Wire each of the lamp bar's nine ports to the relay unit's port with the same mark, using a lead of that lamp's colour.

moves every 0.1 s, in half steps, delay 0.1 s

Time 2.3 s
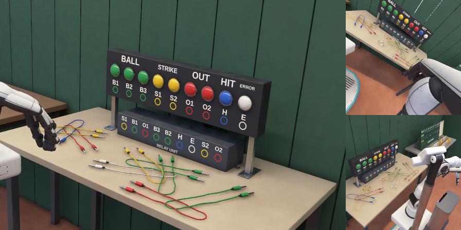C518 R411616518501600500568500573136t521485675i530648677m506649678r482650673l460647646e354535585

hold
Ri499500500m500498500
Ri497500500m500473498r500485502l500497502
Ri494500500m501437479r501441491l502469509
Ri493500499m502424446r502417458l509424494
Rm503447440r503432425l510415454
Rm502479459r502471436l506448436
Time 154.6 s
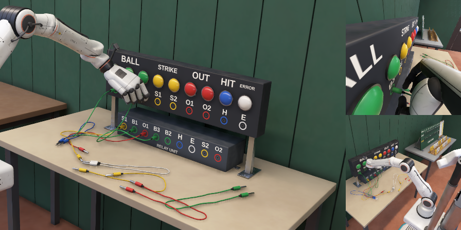C518 R474643733532586540578500438009t523544654i525587657m509561601r486558588l469556580e376556641

Rt501502500m499500503r500500503l500500502
Rm499500503
Rt501502500i501497500r500498503l501499503
R501500501t500504500i500495500
R503500503t500504500i500495500
R503500503t500504500i500494500
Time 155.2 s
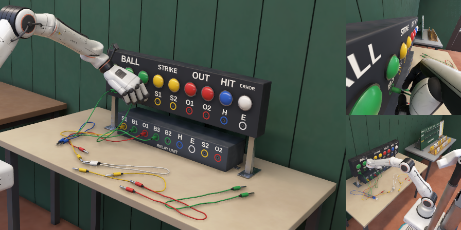C518 R474643733532586540578500438004t524548655i526585657m508561605r486557593l469556585e376556640

Rt500503500i501494500
Rt500498500i501494499
Ri500497499
Rt502509495i502491494m500501498r500500498l501500498
Rt503520490i504482488m500500496r500500496l501501496
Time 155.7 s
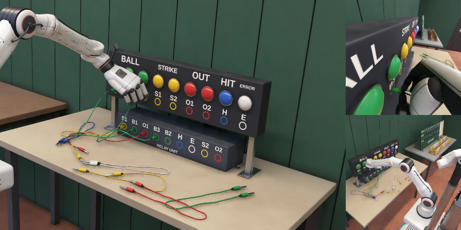C518 R474643733532586539578500438000t524549655i526579657m508561605r486557594l469555585e377556641

Rt504526486i505476484m500500495r500500496
Rt504524487m500500495r500500496l501501496
R504496504t504524487i505478487m500500495r500500496l501501497
R507494510m500500496r500501496l501501497
R510494512t504525486i505478486m500500496r500501496l500501497
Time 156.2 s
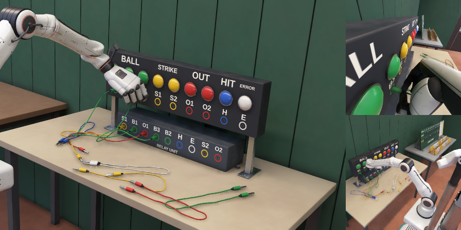C518 R474643733531586539578500438000t524554653i527575655m509561598r486557588l470557579e377557641

R509494514m500500496r500501496l500501497
R510494515m500500496r500501496l500501497
Rm500501496r500501496l500501497
hold
Rm500502498r499502498l500501498
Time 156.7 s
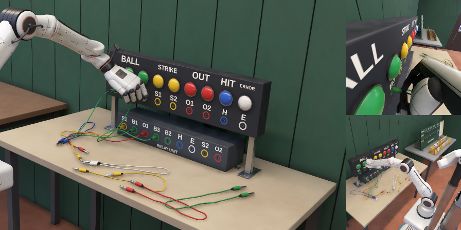C518 R475643734532586539578500437000t523554653i527575655m509562591r486559582l469559574e377557642

hold
hold
hold
R507496510r500501499
R504498504t504518490i503485490m500500502r500500502l501499502
R501498501t502500498i500503498m500500506r500498506l502496504
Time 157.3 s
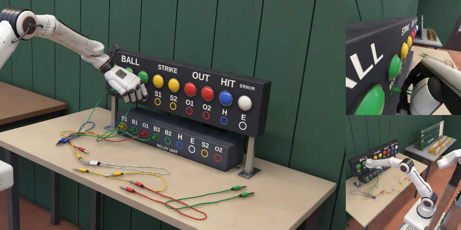C518 R475643734532586539578500437000t523554653i527575655m509564589r485560579l469560572e377557641

R501498499t500484503i497520501m500496511r500497511l501497510
R501498499t499481501i496523502m500500510r500498507l500498506
R497498494t500481502i497519502m500500504
R488490486t500492500i499506501m500501506r500500503l501500502
R481476474t500499500l501499503
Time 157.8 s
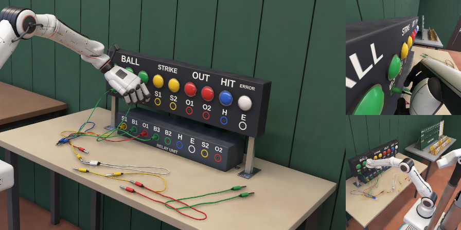C518 R474643733532586540578500438023t524536655i524598656m509562601r486557589l469556581e377556641

R469462460r500500503l501500502
R463454451499498504500i500499500r500500502l500500502
R468464453492490514500
R479484455485480527500
R482502452481474534500
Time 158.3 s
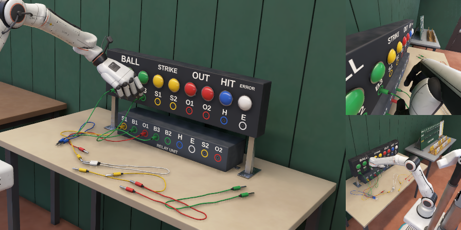C518 R467634723527588539580502440024t524535655i524599657m509562606r486557593l469555584e371546630

R482510450483470536500l501500500
R480516448487468537500
R479520444490466537500
R477522443492464534500
R477524443494462533500
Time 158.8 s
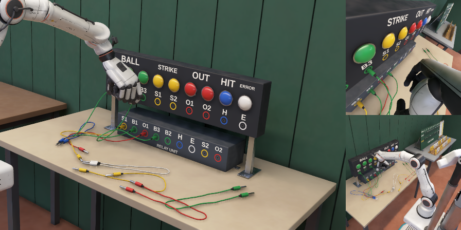C518 R459638709487595528590523464024t524535655i524598657m509562606r486557593l470555584e373542621

R477526443498460531500
R476528441502460530500
R476528441505460527500
R476532441508460524500
R476534441512460522500
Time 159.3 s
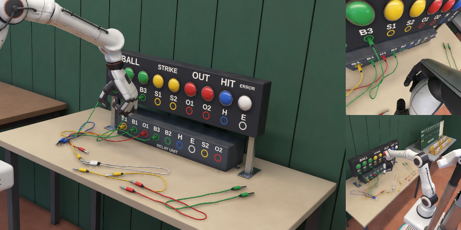C518 R450645693453587515588548498024t524535655i524598657m509562606r486557593l470555584e377541614

R476534441515458519500
R477536443517460517500
R476536444520462514500
R475538445524462509500
R476540447526464505500
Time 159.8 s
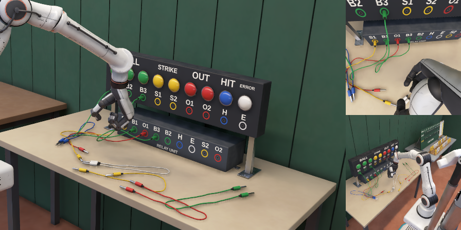C518 R443653677436576505572558537024t524535655i524598657m509562606r486557593l470555584e383541609

R479540447527466504500
R477540448527468501500
R477542448528470496500
R477542448531472494500
R479542450531474491500
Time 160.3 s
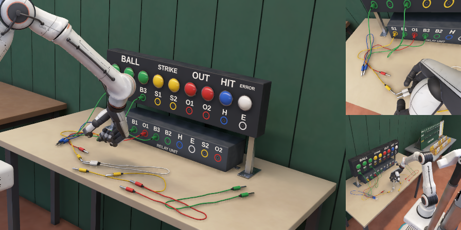C518 R437664663434575503553544572024t524535655i524598657m509562606r486557593l470555584e388543603

R479544452529476487500
R479544452528480482500
R480542454526482481500
R482534461522486482500
R485530469518490484500
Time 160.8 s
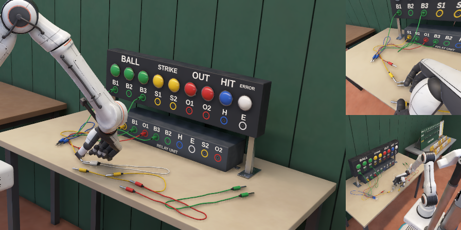C518 R432676651444582512540514591024t524535655i524598657m509562606r486557593l470555584e393545596

R488522478512492487500
R493516485508494491500
R497508492
R498504496
R499500499499500499500
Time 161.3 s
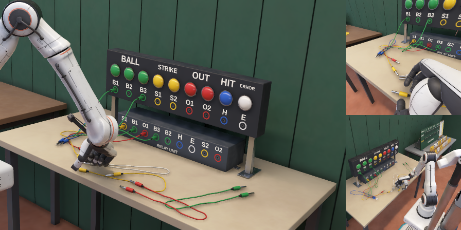C518 R431682645451585518535500594024t524535655i524598657m509562606r486557593l470555584e395546593

hold
R499500501
R500504503500498500500t500503500i500497500
R509514508501492501500t501505500i501495500
R519524515501488501500i501495500
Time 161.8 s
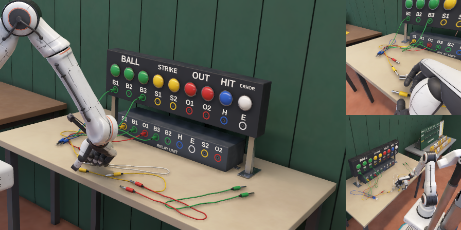C518 R430682645452586517534500594023t524535655i524598657m509562606r486557593l470555584e395546593

R516528515500490500500i501495500
R506528511500496500500t500502500i500495500
R500526506t500502500i500495500
R499522501t500502500i500495500
R499516499t500503500i501495500
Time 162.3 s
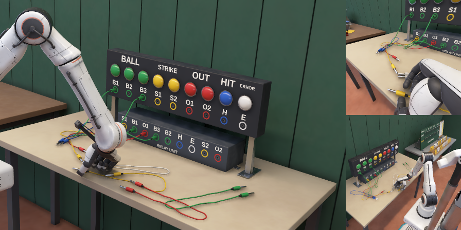C518 R433689648450585514528500596014t524541655i525590657m509562606r486557593l470555584e403552596

R499510499t500503500i501495500
Rt500504500i501495500
R499506499t499504500i500495500
Rt499504500i500495500
Rt499504500i500496500
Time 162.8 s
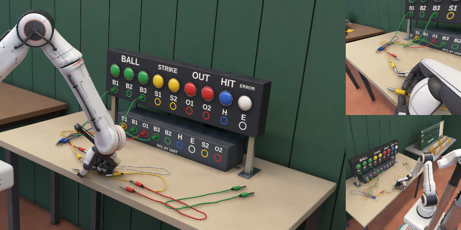C518 R433691648450585515529500596005t525545654i526582656m509562606r486557593l470555584e404553596

Rt499504500i500496500
Rt499500500i500500501
Rt500505498i501495498m500500498r500500499l500500499
Rt500512494i502488493m500499495r500500496l500500496
R499506499t501519491i503482489l501501496
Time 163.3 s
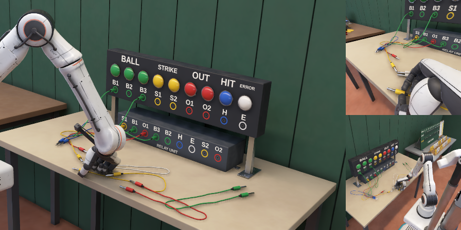C518 R433691648450585515529500596000t526549654i526578656m509562604r486557593l470555584e404553596

R499506499m500500495r500500496l501501496
Rt502519491i503482490m500500495r500500496l501501496
Rm500500496r500501496
R497496500m500500496r500501496l500501497
R499480499i503483490m500500496r500501496l500501497
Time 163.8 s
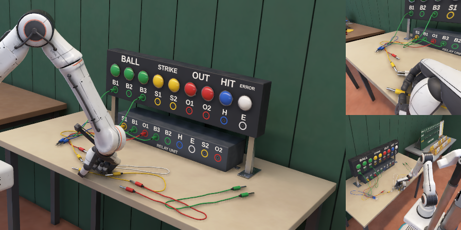C518 R433691648450585515529500596000t526550653i527577655m509561597r486558586l470557578e404553596

R500454497t502518492i504484491m500500496r500501496l500501497
R501430490t501514494i502488493m500500496r499501496l500501497
R504414479t501509497i502492496m500501496r499501496l500501497
R506402467499500501500t501511495i502490494r499502497l500501498
R512418470490506507500t502514494i503488493m500502498
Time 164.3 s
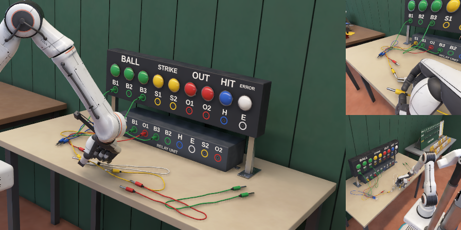C518 R434674645451586515529500596000t525550654i526577656m509562590r486559580l469559572e391543592

R521462487474516516500t502516493i503486492r500502500
R534494502464524521500t502518492i503484491m500501500
R544506509459528517500t502520490i501482489
R554504510459532511500t503519490
R561502511462536502500
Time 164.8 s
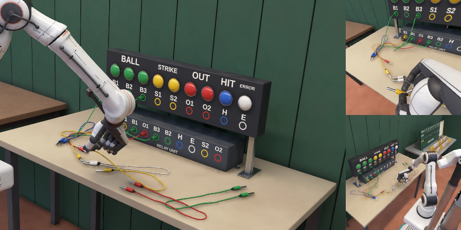C518 R440666642442581504543526586000t524550654i526577656m509564589r486561579l469559572e389542594

R567502511465538497500
R570500514466540492500
R574500515470542488500
R577500515473542485500
R577498515476542482500
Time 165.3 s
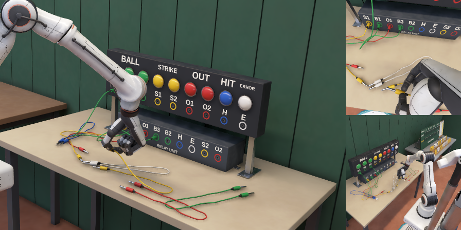C518 R461666646443582500572550548000t525550654i527577656m509564589r486561579l469559572e392545600

R580498518480542478500
R581498519482540475500
R581498519485540475500
R583496521491538472500
R583498521494538469500
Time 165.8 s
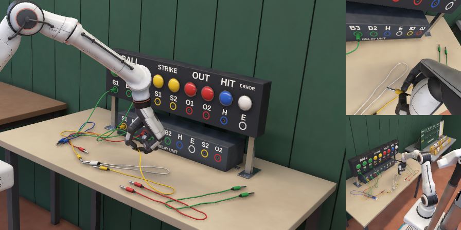C518 R482666650458591504590542510000t525550654i527577656m509564589r486561579l469559572e394547605

R581496522496536469500
R578498522499534469500
R578498522505534469500
R577498524508532469500
R573500522511530469500
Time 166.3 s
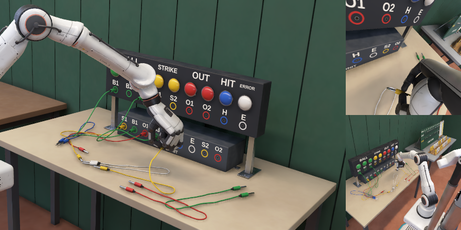C518 R505666656486598513596517477000t525550654i527577656m509564589r486561579l469559572e398552611

R569502524515530470500
R564504522519530474500
R560506521523528475500
R553510520525528477500
R543516519526528481500
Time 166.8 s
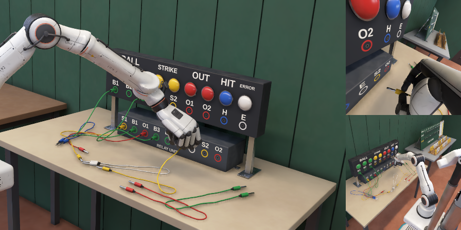C518 R526666663515595528588501452000t525550654i527577656m509564589r486561579l469559572e403559615

R534528519522524485500
R525550521511512491500
R516560521504504496500
R512552517
R507532510t504519490
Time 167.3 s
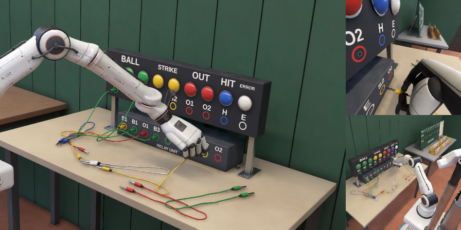C518 R536675670530587539579501438000t525550654i527577656m509564589r486561579l469559572e410568620

hold
Rt504518491i503484490
R499500499t503514494i502488493m500501499r500501499
Rt502509496i501492495m500501498r499501498l500501499
R500502500499500501500t502508497i501493496m500500499
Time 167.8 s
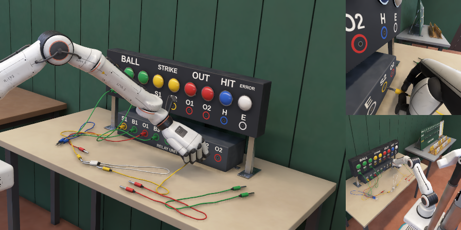C518 R537679671530587539579500438000t526550654i526577656m509564588r486561579l469559572e411571622

R501502499497500503500r499500500l501500500
R503504500m500499501r500500501
R506502503
R507498507
R507498510
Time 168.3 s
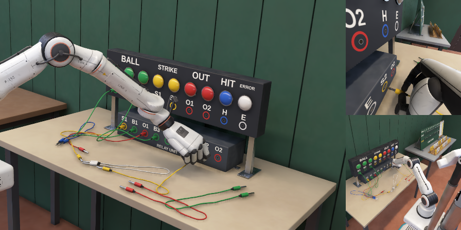C518 R538680671529588538579501438000t526550654i526577656m509564588r485561579l469560571e412573622

R506500511
R507496513499500499500
R507492510
hold
hold
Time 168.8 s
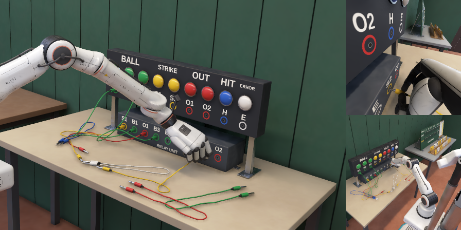C518 R540679674529588537579500438000t526550654i526577656m509564588r485562579l469560571e413576624

hold
R503500506t502510496i502491495m500500501l500500501
R509502511t502511495i502490494
R512502517t503514494i503487493
R513500518t503517492i503485491
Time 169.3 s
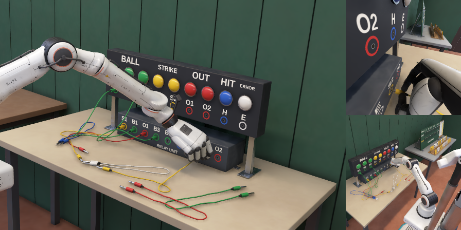C518 R541679676529588537579500438000t525550654i526577656m509564589r485562579l468560572e414577624

R515500519t504519490i503483489
R516500521t506522489i503480487
R515500519500500500500t505524488i504478486
R513500518t505525487i505477485
Ri505477485
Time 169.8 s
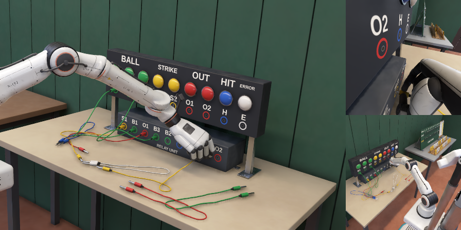C518 R544679679529588537578500438000t523550654i526577656m509564589r485562579l468560572e415582626

R507500510
hold
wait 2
R504500504t503513494i503488493
R501498501t500500501i500499500
R501498501t500499500i499501500
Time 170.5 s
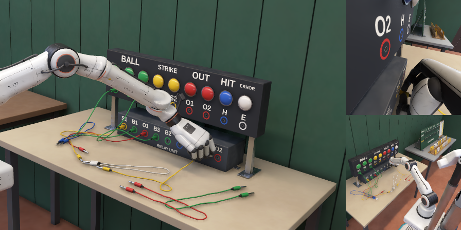C518 R544679680529588537578500438000t523550654i527577656m509564589r485562579l468560572e415582626

R500500500t500498500i499502500
R497504497t500498499
R496502493t500497500i499503500
R491502486t501495500i499508500m500499506r500497504l501497503
R487502482t502496501i499508500m500499508r500498504l500498503
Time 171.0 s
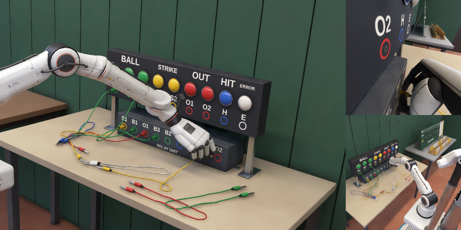C518 R544679679529588537578500438004t522547653i526580656m509564589r485562579l468560572e415582626

R484502482t501499501i499505501m500500508r500497509l501499506
R484502485t501502501m499500508r500499506l501499504
R490500490m499499508l502497505
R496502496t500502500r500500503l501498504
Rt500501500m500500503r500500503l501499505
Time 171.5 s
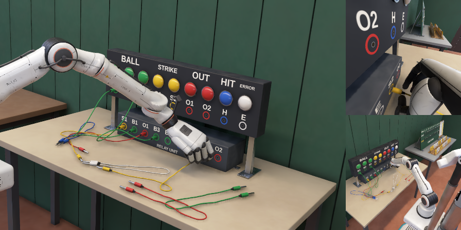C518 R541680675529588537578500438009t524545655i525588657m509562602r486558588l469556579e414577624

Rr500500503l501500503
Rr500500503l501500502
Rm500500501r500499502
Rt500505500i501494500
R500500500
Ri501494499
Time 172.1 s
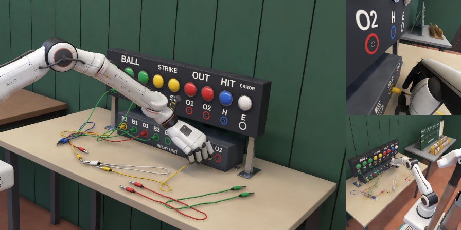C518 R541680675529588537578500438006t524547655i525587657m509561605r486557594l470555584e414577624

R500498500t500498500i500494499
Ri500494500
hold
Ri500498500
Rt501509497i501493496m500500498r500500498l500501499
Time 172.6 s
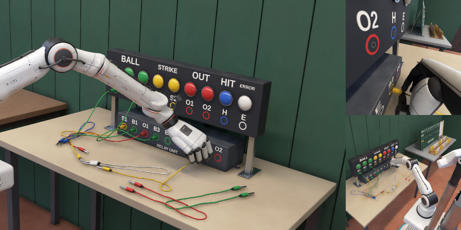C518 R541680675529588537578500438001t524548655i526578658m509561605r486557594l470555584e414578624

Rt502514494i503488492m500500495r500500496l501500496
Rr500500496l501501496
R502498504t502513494i502488493m500500495r500500496l501501496
R507498513t502516493i502486493m500500496r500500496l501501496
R512498517t503518491i503484491m500500496r500501496
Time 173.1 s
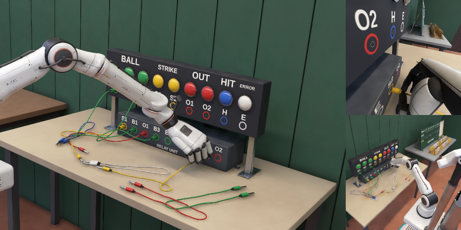C518 R541680675529588537578500438000t524551654i527576655m509561599r486557589l470556580e414578624

R510498518t504521489i504481489m500500496r500501496l500501497
R509498517t505524487i504479487m500500496r500501496l500501497
R510498515t506526485i505477485m500500496r500501496l500501497
Rt506526486m500501496r500501497l500501497
Ri505478486r499501497
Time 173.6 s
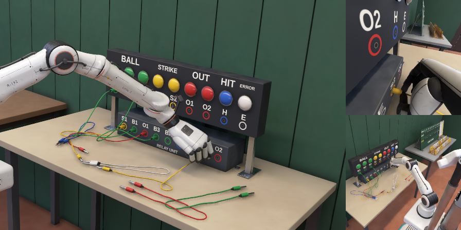C518 R542680676529588537578500437000t522552654i527574655m509562593r486558583l470558575e415580625

Rm500502498r499502498l500501499
hold
hold
R504498510t505523488i504481488m500500501r500501500
R503498503t504510495i501495496m500497505r500498503l501499502
R501498501t502494501i498512501m500500508r500498509l501497508
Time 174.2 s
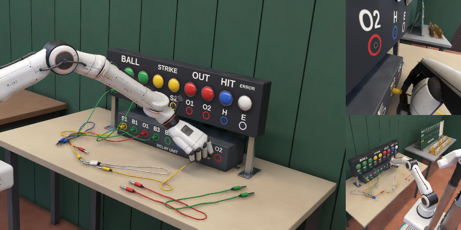C518 R542680676530588537578500437000t522552654i527574655m509563590r486560580l469559573e415579625

R500498500t502488503i498518502m500499509r500498512l501498507
R500500497t502486503i497519502r500499509l500499504
R496500493t501491500i499509501m500500503r500499504l500500502
R487490485t500498498i500502500m499500506r500500502l500500502
R480476475t500502499i500499500l500500502
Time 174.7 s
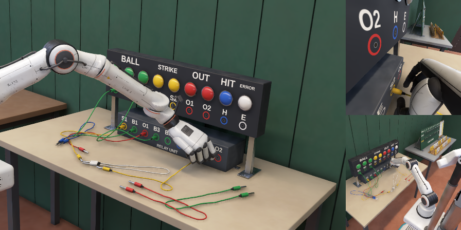C518 R542680676529588537579500438019t525538655i524594656m509562600r486557593l469556581e414577624

R471460461i500499500m500500504l500500502
R462450453499498501500l501500502
R461454457487492507500
R460468467475484515500l501499502
R455476474469478521500
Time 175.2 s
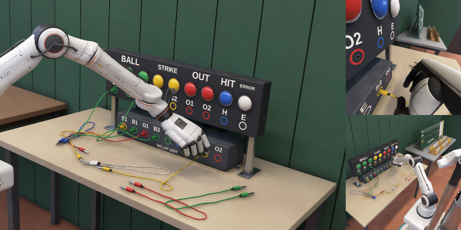C518 R534670666527590535580499440016t525540655i524593656m509562605r486557594l470556583e408565619

R451482476469476523500
R447484477472474526500
R444486480475472529500
R440488479478468532500
R437490479480466533500
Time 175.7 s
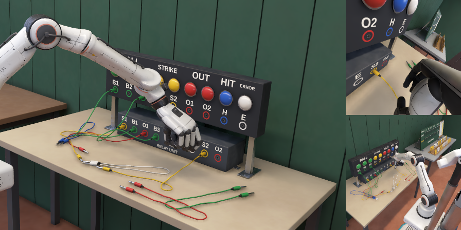C518 R519666658502599513591504459016t525541655i524593656m509562605r486557594l470555585e403558616

R436492480484464534500
R433492483487462534500
R432492482491458536500
R430494483492456537500
R430494483497454535500
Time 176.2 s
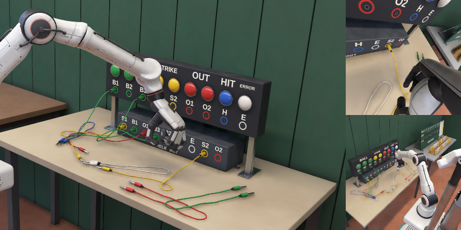C518 R500663652472596493596528490016t525541655i524593656m509562605r486557594l470555585e400554613

R432496488499452535500
R433496489502452535500
R433498489507452534500
R432500490511452532500
R435500493512454531500
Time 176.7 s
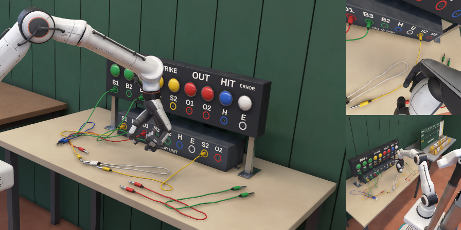C518 R481662647451584474578555531016t525541655i524593656m509562605r486557594l470555585e400553610

R438502496515454531500
R439504497518454531500
R441508499521454531500
R441510501523456528500
R442516506526458528500
